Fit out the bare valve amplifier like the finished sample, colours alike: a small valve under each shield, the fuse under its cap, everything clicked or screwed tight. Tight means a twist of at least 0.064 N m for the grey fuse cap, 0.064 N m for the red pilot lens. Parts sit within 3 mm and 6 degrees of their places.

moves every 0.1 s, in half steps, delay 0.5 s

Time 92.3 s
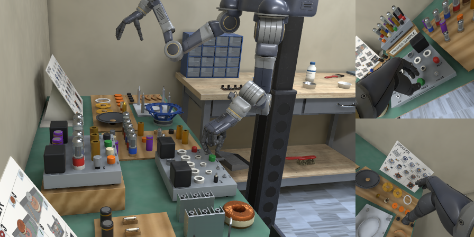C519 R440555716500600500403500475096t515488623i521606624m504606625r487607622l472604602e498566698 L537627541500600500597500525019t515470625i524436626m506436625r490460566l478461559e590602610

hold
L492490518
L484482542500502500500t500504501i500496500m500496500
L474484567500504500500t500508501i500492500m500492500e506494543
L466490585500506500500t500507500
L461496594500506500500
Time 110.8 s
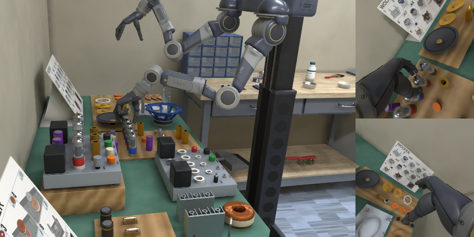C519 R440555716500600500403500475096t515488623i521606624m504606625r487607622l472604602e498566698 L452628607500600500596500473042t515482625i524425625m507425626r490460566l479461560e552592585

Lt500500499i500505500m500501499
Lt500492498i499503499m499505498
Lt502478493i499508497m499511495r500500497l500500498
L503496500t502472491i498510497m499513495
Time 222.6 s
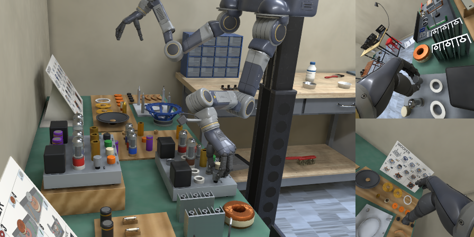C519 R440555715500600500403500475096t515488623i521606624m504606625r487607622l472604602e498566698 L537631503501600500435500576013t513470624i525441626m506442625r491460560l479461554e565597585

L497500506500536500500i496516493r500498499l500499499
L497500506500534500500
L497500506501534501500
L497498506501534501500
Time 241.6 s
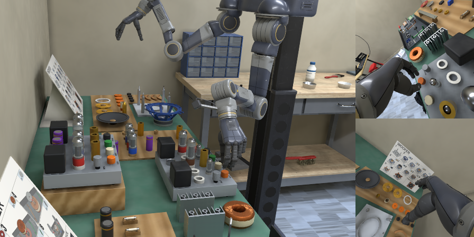C519 R440555715500600500403500475096t515488623i521606624m504606625r487607622l472604602e498566698 L544623513500600500477500597020t515471625i524436625m507436625r490459566l479461560e581602598

L467504603501530501500
L465506602501530499500
L467504600501530499500
L467504600501528501500
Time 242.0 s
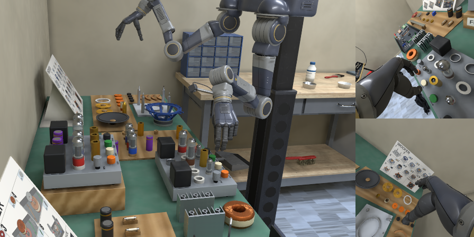C519 R440555715500600500403500475096t515488623i521606624m504606625r487607622l472604602e498566698 L538616531500600499493501600038t515480625i524427625m507427625r490459566l479461560e587603602

L467504600501528501500
L467506600503530500500
L467504600503530500500
L467504600500530500500
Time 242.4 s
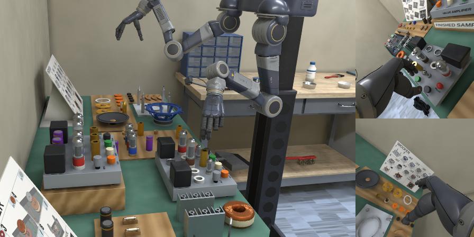C519 R440555715500600500403500475096t515488623i521606624m504606625r487607622l472604602e498566698 L530617553500600499516501599038t515480625i524427625m507427625r490459566l479461560e598602607

L467504600500530500500
L468506599500528500500
L468508596501528501500
L472512582503524500500
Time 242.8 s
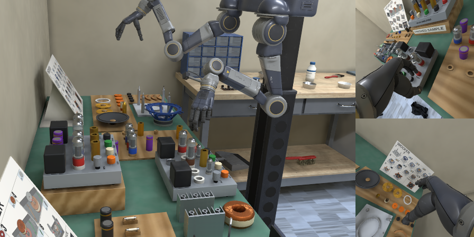C519 R440555716500600500403500475096t515488623i521606624m504606625r487607622l472604602e498566698 L522618576500600500538500593038t515480625i524427625m507427625r490459566l479461560e603601605

L477516567503520500500
L483522556501516501500
L486528547500514500500
L490534533500510500500
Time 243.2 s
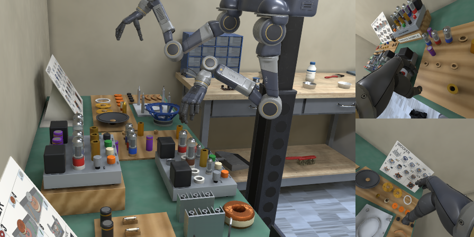C519 R440555716500600500403500475096t515488623i521606624m504606625r487607622l472604602e498566698 L514619598500600499557501582038t515480625i524427625m507427625r490459566l479461560e599602601

L495534518501506501500
L501522507
hold
hold
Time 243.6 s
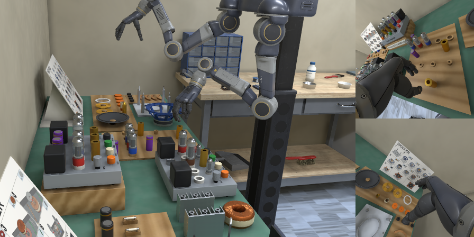C519 R440556716500600500403500475096t515488623i521606624m504606625r487607622l472604602e498566698 L509623613500600500569500573038t515480625i524427625m507427625r490459566l479461560e593602600

hold
L501500499
hold
hold
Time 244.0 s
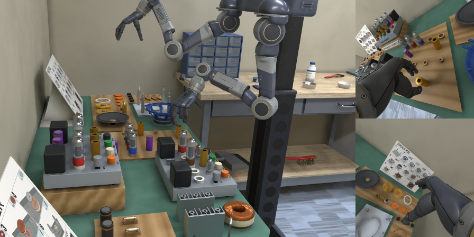C519 R440555716500600500403500475096t515488623i521606624m504606625r487607622l472604602e498566698 L508629617500600500571500570038t515480625i524427625m507427625r490459566l479461560e593602599

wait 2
L503508497
L503520497
L501528499
L503534500t500493500i500504500m500504500
L503534500m500505500
L501528499500500500500t500493500i500505500m500505500
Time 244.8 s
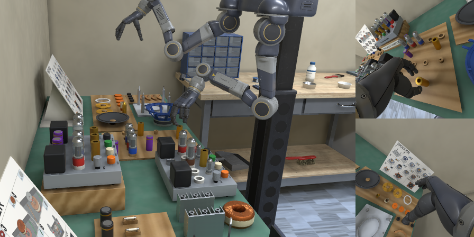C519 R440555716500600500403500475096t515488623i521606624m504606625r487607622l472604602e498566698 L508629617500600500571500570038t515480625i524427625m507427625r490459566l479461560e594602599

L503516497t500494500i500505500m500505500
Lt500495500i500504500m500505500
L503500500t500495500i500505500m500505500
Lt500496499i499501500m500501500
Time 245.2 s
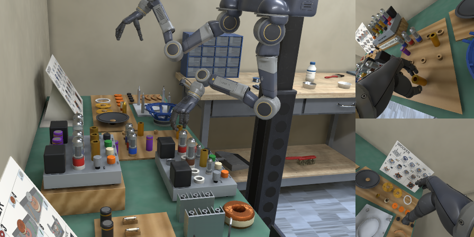C519 R440555716500600500403500475096t515488623i521606624m504606625r487607622l472604602e498566698 L508636617500600500571500570033t515477625i524429625m507429625r490459566l479461560e596602599

Lt501488496i499504499m499504498r500500498l500500498
Lt502481493i498507497m499508496r500500497
L501496499t502480493i499510497m499510496l501500497
L503474497i499511497m500510496r500500497
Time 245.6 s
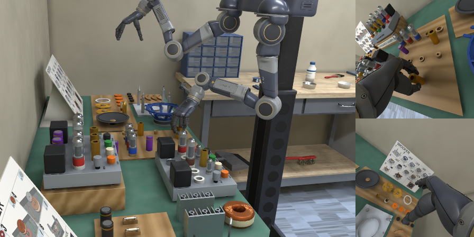C519 R440555716500600500403500475096t515488623i521606624m504606625r487607622l472604602e498566698 L508639616500600500571500570022t515471625i524434625m507434626r490459566l479461560e597602600

L503448492r500500497l501499498
L507428475r500500497l500500498
L512418457r500500497l500500498
L519426434
L521442416r500499497l500499498
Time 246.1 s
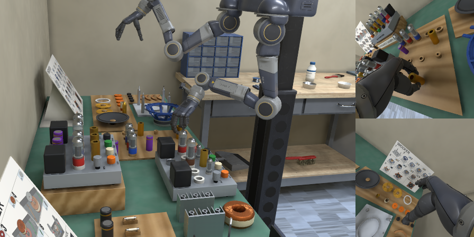C519 R440556716500600500403500475096t515488623i521606624m504606625r487607622l472604602e498566698 L508639617500600500571500570019t515469624i524434625m506434625r490460564l479461557e597602600

L524460405
L526472401
L528480397r500499498l500499498
L528482397
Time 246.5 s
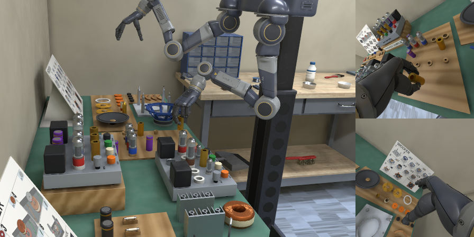C519 R440556716500600500403500475096t515488623i521606624m504606625r487607622l472604602e498566698 L509625611500600500571500570019t515469624i524435625m506435625r490460560l479461555e596602600

L526484398
L526484398t501482494r499499499
L526484398
L528484397
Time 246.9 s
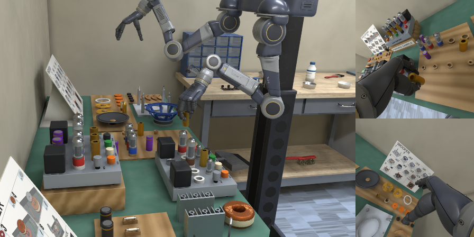C519 R440555716500600500403500475096t515488623i521606624m504606625r487607622l472604602e498566698 L514615591500600500571500570019t515469624i524435625m506435625r490459558l479460553e602601603

L528484397
L526482398
L526484398
L526488401
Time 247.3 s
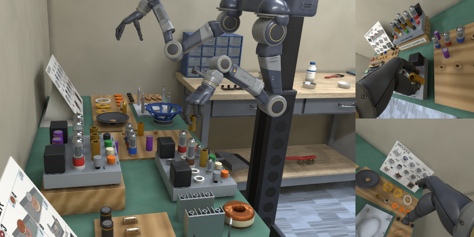C519 R440555716500600500403500475096t515488623i521606624m504606625r487607622l472604602e498566698 L520611568500600500571500570019t515469624i524435625m506435625r490458556l478459551e602601607

L524494413e457496453
L520500427
L517510439
L514520450
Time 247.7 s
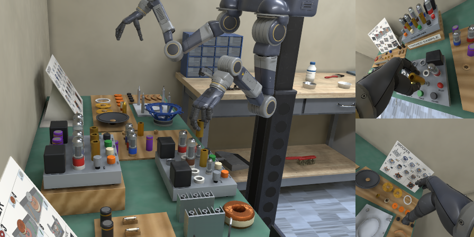C519 R440555715500600500403500475096t515488623i521606624m504606625r487607622l472604602e498566698 L525608545500600500571500570019t515469624i524435625m506435625r490458556l478459551e590603604

L512530465
L507532480
L505522493
hold
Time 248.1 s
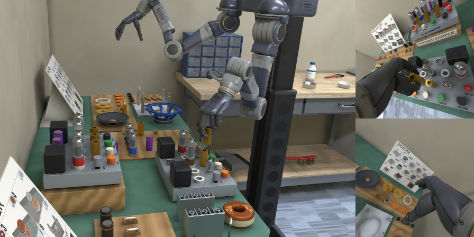C519 R440555715500600500403500475096t515488623i521606624m504606625r487607622l472604602e498566698 L530606526500600500571500570019t515469624i524435625m506435625r490458556l478459551e580602595

hold
hold
hold
hold
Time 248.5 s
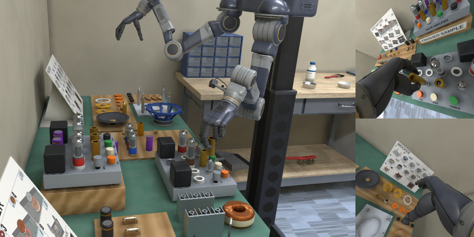C519 R440555715500600500403500475096t515488623i521606624m504606625r487607622l472604602e498566698 L532612517500600500572500570019t515469624i524435625m506435625r490458556l478459551e579602593

L501498501
hold
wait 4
L504502502500500503500t502481494i498511497m500511496r500499500
L506506503497500506500
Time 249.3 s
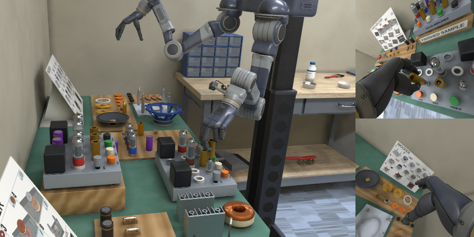C519 R440555715500600500403500475096t515488623i521606624m504606625r487607622l472604602e498566698 L532613517500600500571500570019t515469624i524435625m506435625r490458556l478459551e579602594

L506514503
L503520503
L501530501
L500536500
L501540501
L503540500
L503534500
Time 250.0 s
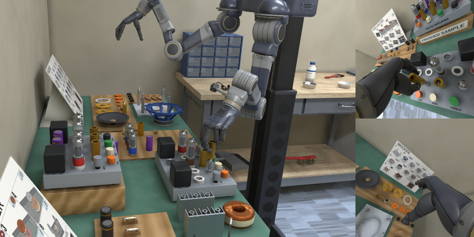C519 R440555715500600500403500475096t515488623i521606624m504606625r487607622l472604602e498566698 L532615517498600499571503570019t515469624i524435625m507435625r490457556l478459551e581602596

L501524501t502484495i498508497m499508497
L501510501500502500500t501495499i499503499m500503499
L501502501500504500500t500501500i500499500m500499500
Lt500502500i500498500m500498500
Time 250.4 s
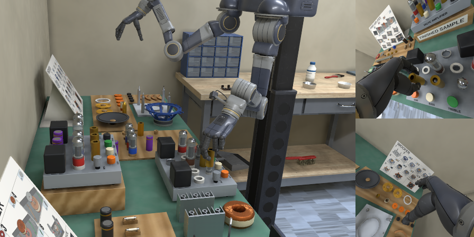C519 R440555715500600500403500475096t515488623i521606624m504606625r487607622l472604602e498566698 L532623518498600499571502570019t515469624i524435625m507435625r490457556l478459551e583603599

L503496500500498500500t500503500i500497500m500497500
L503476500500496500500t500504500i500496500m500496500
L501458501t500506500i500495500m500494500r500502503l500500503
L500456500501500499500i500497500m500497500r500501503l500501503
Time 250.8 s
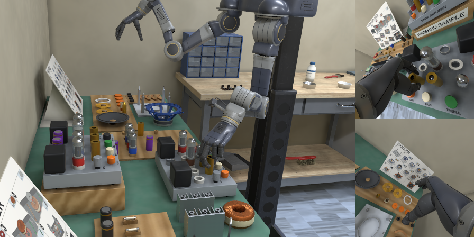C519 R440555715500600500403500475096t515488623i521606624m504606625r487607622l472604602e498566698 L532628518498600499572503570020t515470624i524435625m507435625r490457556l478459551e585603601

L497466497503500494500r500502507l501502506
L499482496r500500504l500501504
Lr500500504
Lr500500502l500500502
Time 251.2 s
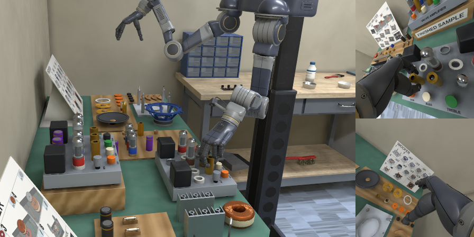C519 R440555715500600500403500475096t515488623i521606624m504606625r487607622l472604602e498566698 L532626517498600499571502570027t515473625i524431625m507431625r490457556l478459551e584603600

L504498502t500495500i500504500m500504500r500501503l501501503
Lm500505500
Lt500495500i500504500m500505500
Lt500495500i500505500m500505500
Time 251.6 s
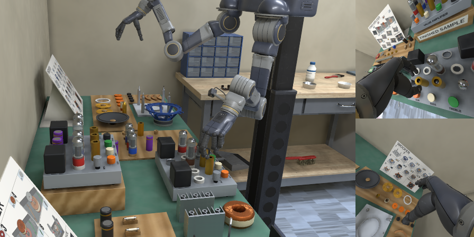C519 R440555715500600500403500475096t515488623i521606624m504606625r487607622l472604602e498566698 L532619517500600500571500570035t515478625i524428625m507428625r490459562l478460556e581602596

Lt500495500m500505500
Lt500496500i500505500m500505500
Lt500495500i500505500m500505500
Lt500495500i500505500m500505500
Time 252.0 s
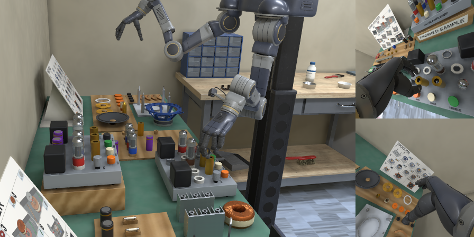C519 R440555715500600500403500475096t515488623i521606624m504606625r487607622l472604602e498566698 L532619517500600500571500570028t515474625i524431625m507431625r490459565l478461560e581602596

Lt500495500i500505500m500505500
Lt500495500i500505500m500505500
Lt500495500i500505500m500505500
Lt500495500i500505500m500505500
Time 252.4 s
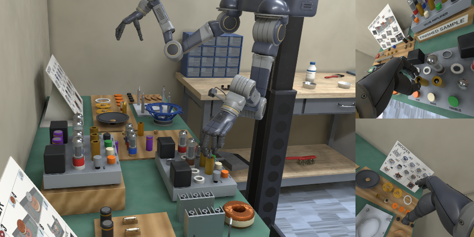C519 R440555715500600500403500475096t515488623i521606624m504606625r487607622l472604602e498566698 L532619517500600500571500570017t515469625i524436625m507437625r490459566l479461560e581602596

L501500501t500495500i500505500m499505500
L501508501t500494498i499503499m499503499l500500499
L501516501t501487495i498506497m499506497r500500498l501499498
L503520503t502480492i497509496m499510495r500500497l501500497
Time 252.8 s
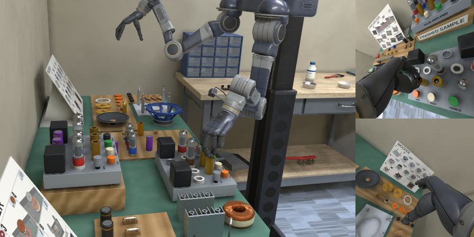C519 R440555715500600500403500475096t515488623i521606624m504606625r487607622l472604602e498566698 L532619517500600500571500570005t515463625i524443625m507443625r490459566l479461560e581602596

L503530503t502479491i497510496m499510495r500500497l501499497
L503538500r500500497
L503544500r500500497l501500498
Ll500500498
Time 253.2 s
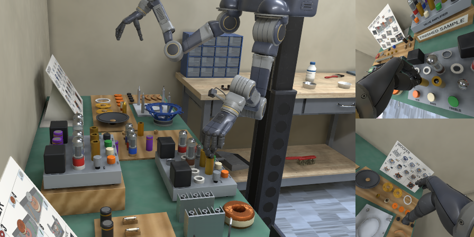C519 R440555715500600500403500475096t515488623i521606624m504606625r487607622l472604602e498566698 L532620517500600500571500570000t515458625i524448626m506448626r490459566l478461560e581602596

L501542499r500500497l500500498
L502524496l500500498
L500506494t503482492
L500490494t503489495i500504498m501504497r500500501l501500500
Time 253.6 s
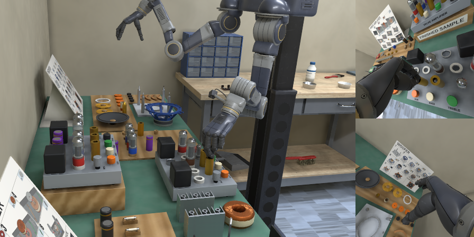C519 R441555717500600500403500475096t515488623i521606624m504606625r487607622l472604602e498566698 L532621518499600498571502570000t514455623i523449625m505450625r490459562l479460556e582602597

L500476497t501504500i501494500m501493500r500500504l500500503
L504476502t501514501i501488501m501486501l500501503
Lt500515502i501488501m501487501
L504496502t500512501i500492501r500500502l500500502
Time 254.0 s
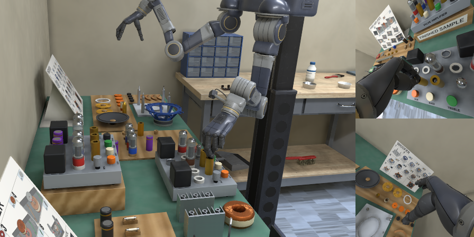C519 R440556716500600500403500475096t515488623i521606624m504606625r487607622l472604602e498566698 L532621518499600499571501570000t514455623i522449625m505450625r490460559l479460554e582602597

Li500497500r500500502
Lr500500502l501500502
L500500500r500500502
L500500500r500500502l500500502
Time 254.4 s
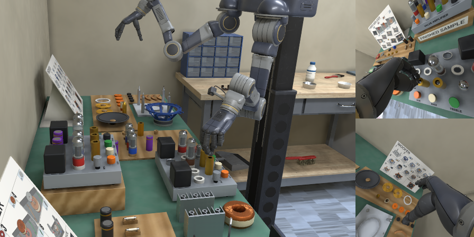C519 R440555715500600500403500475096t515488623i521606624m504606625r487607622l472604602e497566698 L532618517500600500571500570000t515459623i524444625m506444625r490460562l479461556e580602595

hold
hold
hold
hold
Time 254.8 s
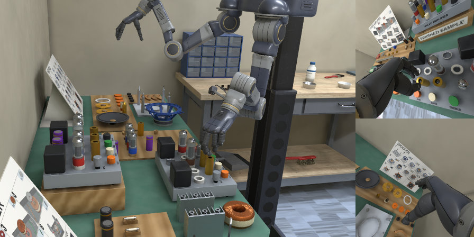C519 R440555715500600500403500475096t515488623i521606624m504606625r487607622l472604602e498566698 L532617517500600500571500570020t515470624i524436626m506436625r490460564l479461558e580602595

L498478504
L494454514500502500500
L478444536500506500500
L463448561500510500500t500504500i500496500m500496500
L452462576500512500500t500509500i500491500m500491500
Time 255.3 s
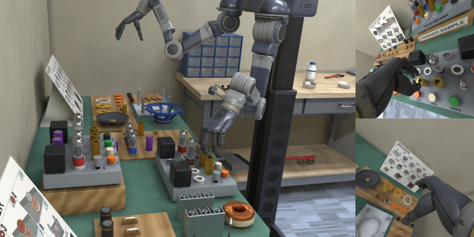C519 R440555715500600500403500475096t515488623i521606624m504606625r487607622l472604602e498566698 L532617517500600500571500570020t515471624i524436626m506436625r490460566l478461560e580602595

L448480585501512501500
L446492587501512501500
L446500587501512499500
L446502587500512500500
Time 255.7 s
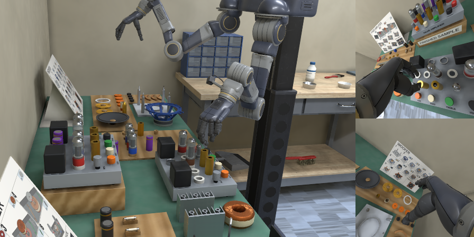C519 R440555715500600500403500475096t515488623i521606624m504606625r487607622l472604602e498566698 L528608522500600500574500568020t515471624i524436626m506435625r490460566l478461560e578602593

L446502587500514500500
L446502587501514501500
L446502587501512501500
L445502588500512500500
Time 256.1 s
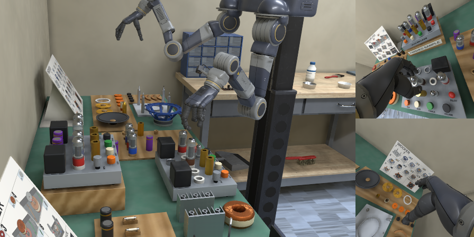C519 R440555715500600500403500475096t515488623i521606624m504606625r487607622l472604602e498566698 L516604541500600500579500561037t515479624i524427626m507427625r490460566l478461560e580602596

L445502588500514500500
L446502587501514501500
L448502585501512501500
L446502587500512500500
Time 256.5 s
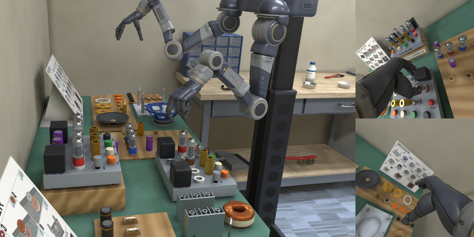C519 R440555715500600500403500475096t515488623i521606624m504606625r487607622l472604602e498566698 L504605560500600500585500552038t515480624i524427626m507427625r490460566l478461560e581602598

L446502587500514500500
L445502585501514501500
L446504584501512501500
L452510576501510501500
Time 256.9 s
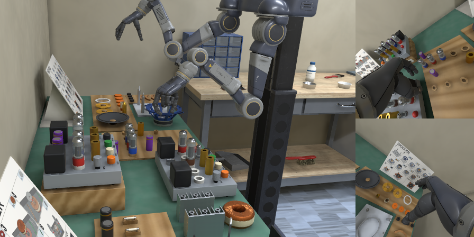C519 R440555715500600500403500475096t515488623i521606624m504606625r487607622l472604602e498566698 L491605580500600500590500544038t515480624i524427626m507427625r490460566l478461560e577602598

L460518566501510501500
L468526554501508501500
L475532544500506500500
L480538534500506500500
